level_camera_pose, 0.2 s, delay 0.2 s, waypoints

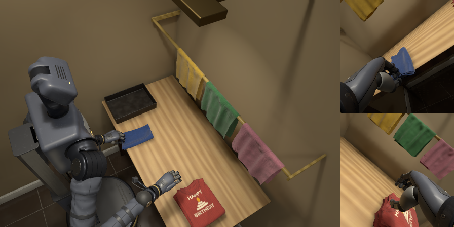R 58 1245 493, 36 87 34, 63 -50 59, 44, tips 15 17 124, 21 76 125, 4 76 125, -13 76 122, -28 79 110. L -255 1437 815, 37 90 21, -79 43 -44, 4, tips 16 -42 121, 21 -59 125, 4 -61 125, -12 -59 122, -28 -60 109. Base. Camera 2248, 3 81 59, 100 -4 0
R514811373536587534563450559044t500500500i500500500m500500500r500500500l500500500 L436859454537590521421543456004t500500500i500500500m500500500r500500500l500500500 B500500500

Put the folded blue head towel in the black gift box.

R514811373536587533564451560044i500498500 L436859454537591520421542456000t501491498i499508498m500505499r500503500l500504500
